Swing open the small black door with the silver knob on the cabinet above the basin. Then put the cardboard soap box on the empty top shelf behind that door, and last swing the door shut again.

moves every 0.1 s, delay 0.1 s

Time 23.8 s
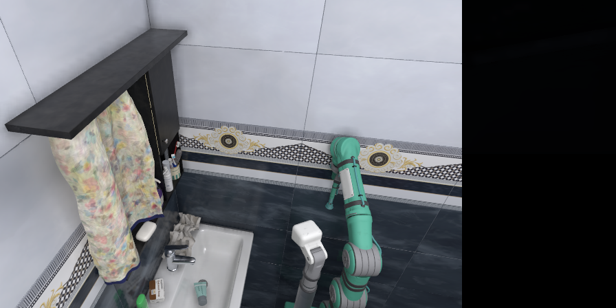C538 R605746478500600500598500479040e605720396

hold
R496500500501499501500
R489500499502497502500
R478499499503495504500
R466499499505492507500
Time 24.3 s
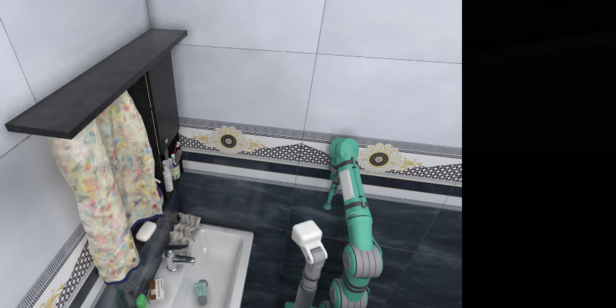C538 R601747478498600502598502483040e605720395

R456500500507490509500
R449500500508489511500
R446500501509488512500
R446499502510488512500
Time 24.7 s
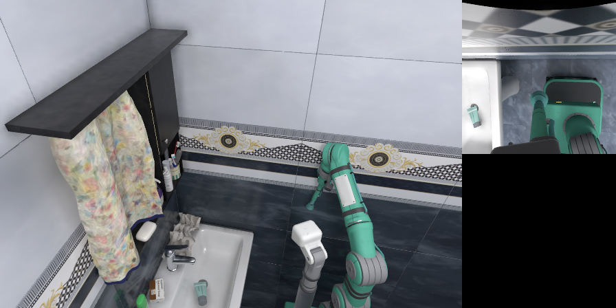C538 R581747478484598511599516499040e606720389

R447497503510488512500
R447497504510488511500
R448496504511488511500
R448494504511489512500
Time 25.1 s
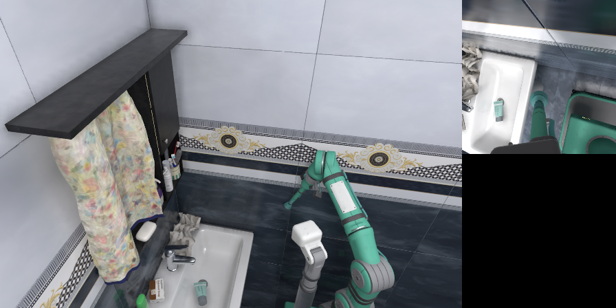C538 R557746479467592520593530520040e609721384

R449493504511489512500
R450493505512488511500
R452492505512489511500
R452491504512489511500
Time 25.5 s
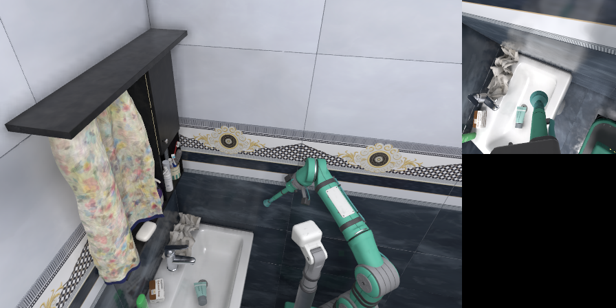C538 R535744481449581527583538541040e612722382

R453490504513489511500
R455490504513490511500
R456488503513490511500
R457488503513490511500
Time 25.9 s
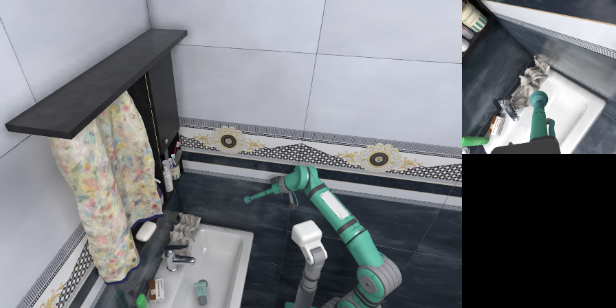C538 R514739482433567532569541560040e614722382

R459488502513490511500
R460487501513491510500
R462487500514491510500
R463488499514491511500
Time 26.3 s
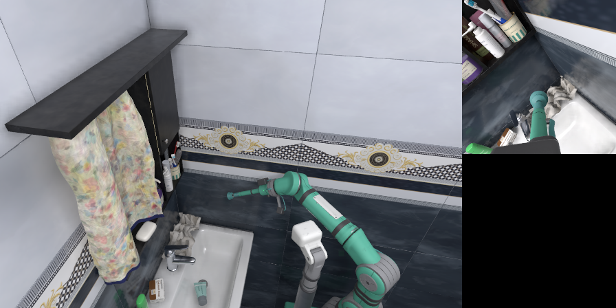C538 R495734482420550533553536576040e614722385

R464487498514491511500
R466487497514492510500
R468487496514492510500
R469487495515492511500
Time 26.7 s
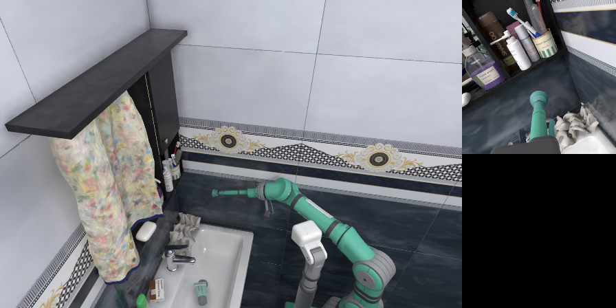C538 R480729481410531530538525589040e613722388

R472488495514493511500
R475489494514494510500
R478490493513494509500
R480491493512495508500
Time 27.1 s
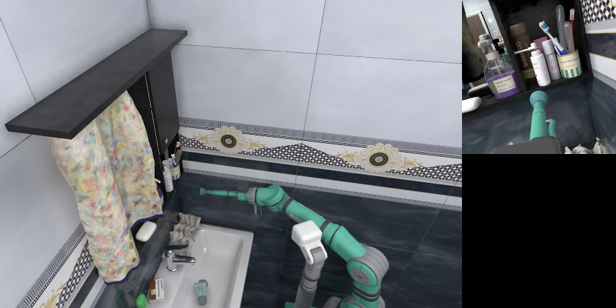C538 R467725479404512525526510596040e610724392

R485493495510496507500
R492495496506497505500
R496496498503498503500
hold
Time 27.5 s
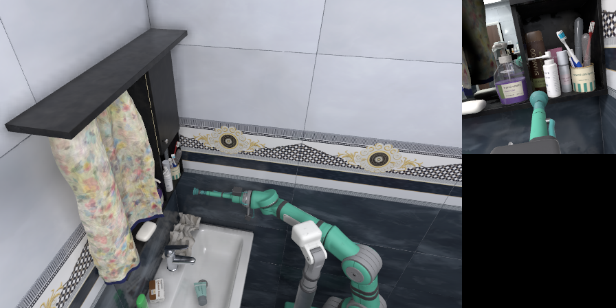C538 R462723477402501521521501598040e607726395

R500499500501500501500
hold
hold
hold
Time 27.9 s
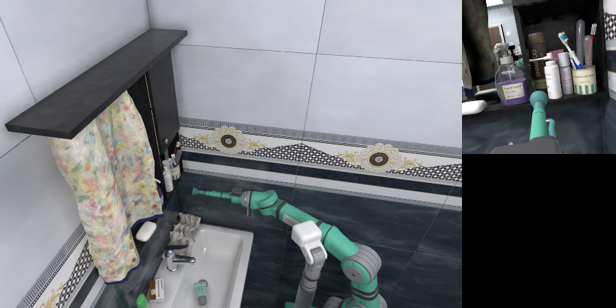C538 R461722476402500521521500598040e606727396

hold
hold
R502498500
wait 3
R501498500
R501495500e500494500
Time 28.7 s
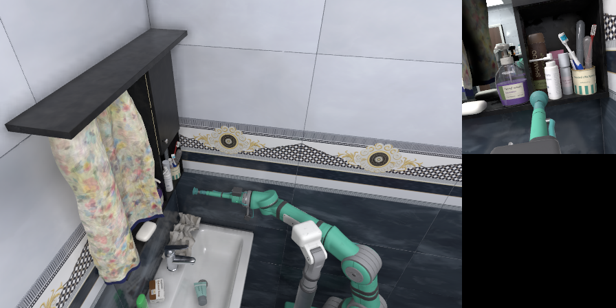C538 R461722476402500521521500598040e607727395

R501491500e500490500
R501487500e500486500
R501484500e500483500
R501480500e500479500
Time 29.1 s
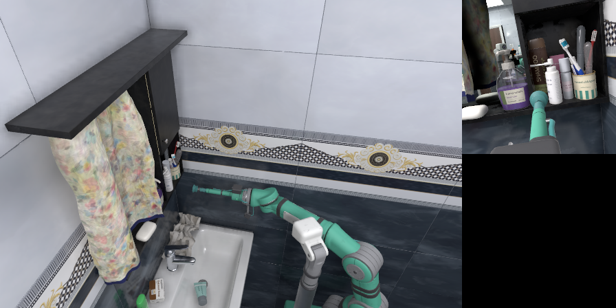C538 R461718476402500521521500598040e607723395

R501477500e500476500
R501473500e500475500
R501470500e500475500
R501472500e500476500
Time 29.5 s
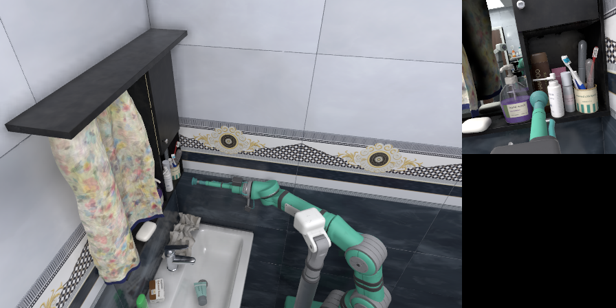C538 R461707476402500521521500598040e607713395

R501474500e500477500
R501476500e500478500
R501477500e500478500
R501477500e500478500
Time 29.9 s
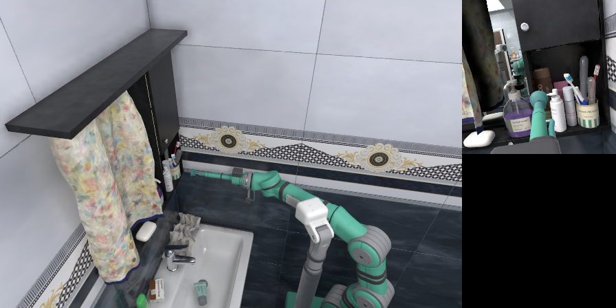C538 R461696476402500521521500598040e607702395

R501477500e500478500
R501479500e500478500
R501479500e500478500
R501477500e500478500
